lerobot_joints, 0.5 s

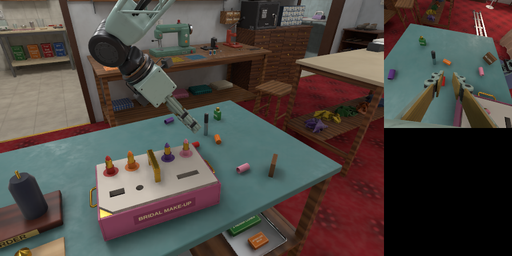R joints -39 69 61 -28 78 -39, 806 436 114, -1 -61 -79, -100 -1 2, 30. Torso joints 235. Camera 228 739 478, 76 -41 -50, -47 -88 0
{"j1.pos": -39.4, "j2.pos": 69.0, "j3.pos": 61.4, "j4.pos": -28.2, "j5.pos": 77.7, "j6.pos": -38.5, "grip.pos": 17, "t1.pos": 234.8}

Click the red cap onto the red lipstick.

{"j1.pos": -40.5, "j2.pos": 75.8, "j3.pos": 55.3, "j4.pos": -34.4, "j5.pos": 82.2, "j6.pos": -37.0, "grip.pos": 17, "t1.pos": 234.9}
